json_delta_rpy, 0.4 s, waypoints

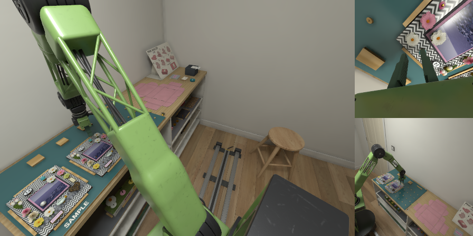R 776 9 58, 2 1 -100, -99 17 -2, 30. Base. Camera -3 131 671, 52 -58 -63, -74 -67 0

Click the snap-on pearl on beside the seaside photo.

{"arm": {"position": {"x": 104.2, "y": -92.3, "z": -0.5}, "rotation": {"roll": 3.6, "pitch": -3.6, "yaw": -22.4}}, "base": {"forward": -0.1, "left": 0.1, "turn_left": 0.0}}
